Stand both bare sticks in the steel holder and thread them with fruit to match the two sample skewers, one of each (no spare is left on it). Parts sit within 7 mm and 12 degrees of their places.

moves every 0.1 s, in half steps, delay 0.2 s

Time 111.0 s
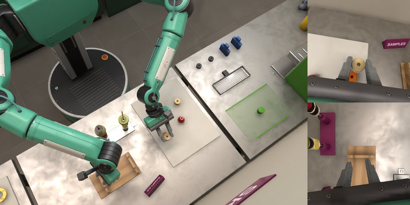C568 R454759275475594477431500573030e382683319 L515765320539571441416500445030e527689432

L437442553
L437440553e496454515
L435440554
L433440552
L431438550
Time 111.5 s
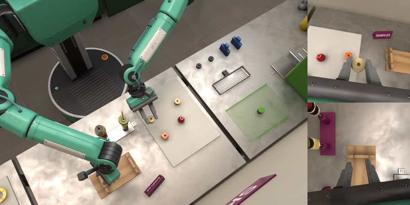C568 R454759275475594477431500573030e382683319 L498749334539570441416500445030e527677438

L428440543
L424440534
L420442522
L418444505e456460469
L426456494e455468464
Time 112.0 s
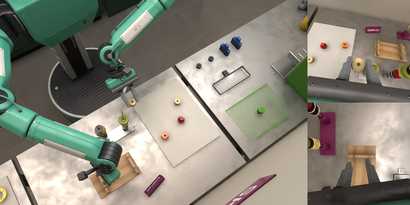C568 R454759275475594477431500573030e383683319 L478732344539570441416500445030e522665438

L447470488e465484468
L469484489e479494478
L489492494
hold
hold
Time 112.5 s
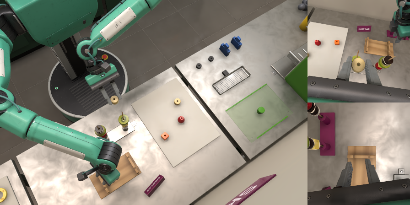C568 R454759275475594477431500573030e383683319 L466726341539571441416500445030e513660431

hold
L512500488
L525500472
L535502461
L533506461
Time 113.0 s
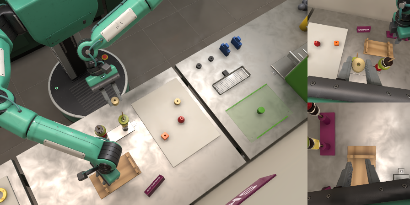C568 R454759275475594477431500573030e383683319 L470726337539571441416500445030e514661431

L520514475
L507520493
L500524502
L499532504
L499552504
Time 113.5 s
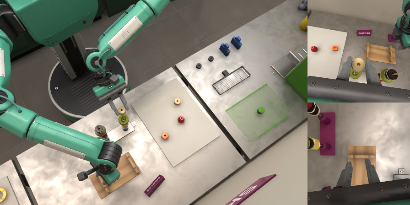C568 R454759275475594477431500573030e382683319 L473730332539571441416500445030e515665429

L498570502e500536478
L498576502e498540475
L498568502e499538480
L499550504
L499530504
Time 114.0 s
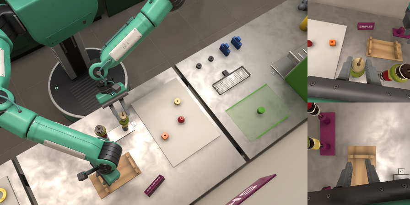C568 R454759275475594477431500573030e383683319 L473748332539571441416500445030e515674424

hold
L500502502
hold
hold
L500500502500500500512
hold
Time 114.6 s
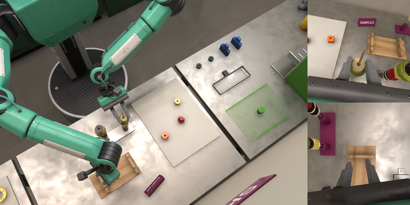C568 R454759275475594477431500573030e383683319 L473752332539571441416500445030e515676423

hold
hold
L497496506
L491492517
L483488532
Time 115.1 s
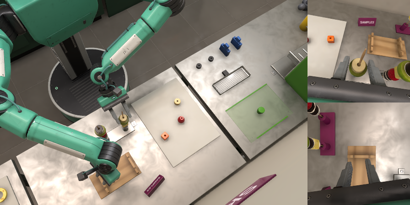C568 R454759275475594477431500573030e383683319 L473752332539571441416500445042e515676423

L476486547
L481488554500500500503
L509500548
L540514539
L570526533
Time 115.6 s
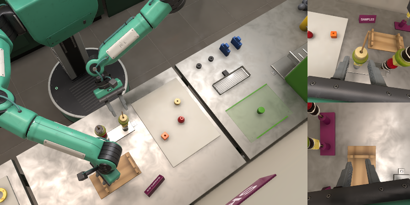C568 R454759275475594477431500573030e383683319 L469750342539571441416500446045e517674427

L587532528
L594532523
L593530517e542518557
L593532515
L593532513
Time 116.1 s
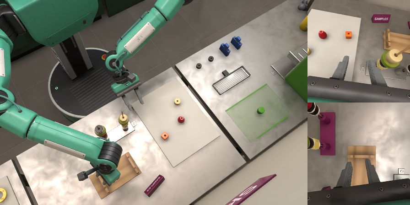C568 R454759275475594477431500573030e382683319 L493759350538571441416500445045e530679442

L595532511
L595532511
L593530511
L585528512
L565520508
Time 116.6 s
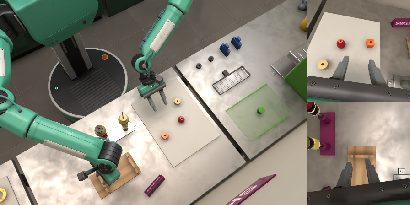C568 R454759275475594477431500573030e382683319 L516767352539571441416500445045e539686457

L545514507
L522506503
hold
hold
L498498502
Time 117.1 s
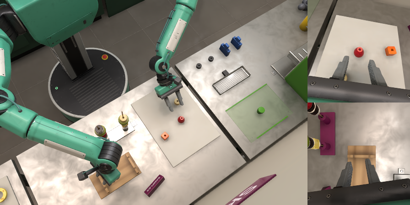C568 R454759275475594477431500573030e382683319 L530772354538571441416500445045e541688462

hold
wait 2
L496496499
Le496494489
hold
hold
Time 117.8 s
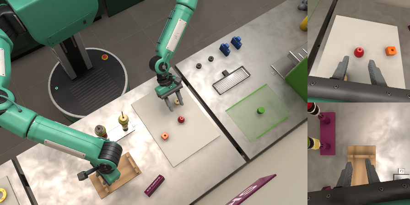C568 R454759275475594477431500573030e383683319 L529772353539571441416500445045e541687461

hold
L505508495
L511520483
L519536473
L524544463
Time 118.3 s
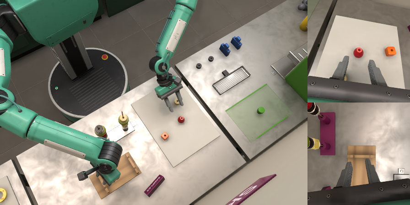C568 R454759275475594477431500573030e383683319 L531774352539571441416500445045e540689459

L524542465
L519532473500500500497
L511520483500500500496
L506510491
L503502496498500500497
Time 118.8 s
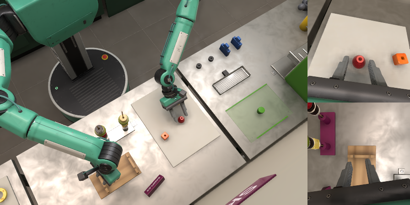C568 R454759275475594477431500573030e382683319 L536784344538571441416500445041e539696452

L500498500
hold
hold
hold
hold
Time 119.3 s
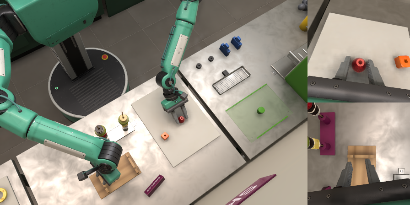C568 R454759275475594477431500573030e382683319 L537785343539571441416500445038e539697452

L498498500500500500497
L498498500500500500496
L498498502
L500498502500500500497
L500498502
hold
L498488502500500500496
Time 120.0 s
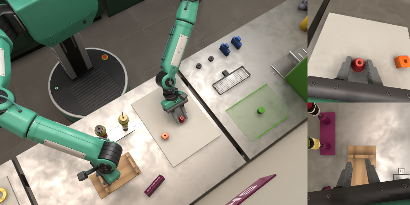C568 R454759275475594477431500573030e382683319 L537785343538571441416500445033e539697451

L498472502500500500509
L487450504
L468430507500500500497
L448424510500500500509
L429430513
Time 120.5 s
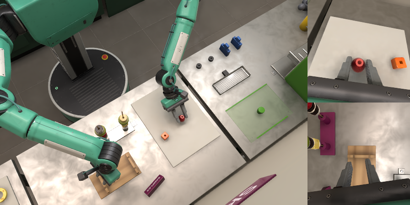C568 R454759275475594477431500573030e382683319 L535778343538571441416500445032e539690453

L421440514e484458485
L417442515
L415442515
L417442515
L417442513
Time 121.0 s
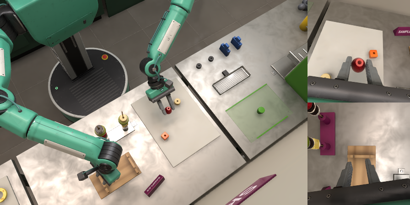C568 R454759275475594477431500573030e383683319 L515760346538571441416500445033e535678452

L417442511
L416440507
L417440501
L416442495e454458458
L417442489
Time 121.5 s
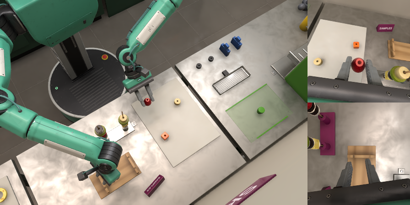C568 R454759275475594477431500573030e383683319 L493744349538571441416500445033e527667445

L418440481
L421442475
L433452475
L453466480
L474480488
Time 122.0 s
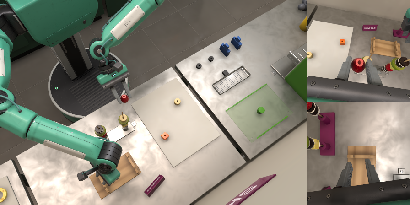C568 R454759275475594477431500573030e383683319 L471729344538571441416500445033e514658434

L490490496
hold
hold
hold
hold
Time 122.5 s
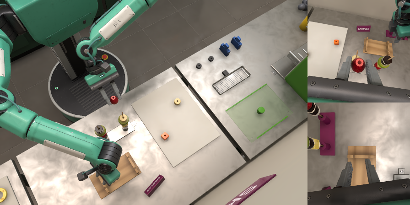C568 R454759275475594477431500573030e383683319 L466725342538571441416500445033e512656432

L512500488
L522500473
L532502463
L535504461e502514490
L522510473
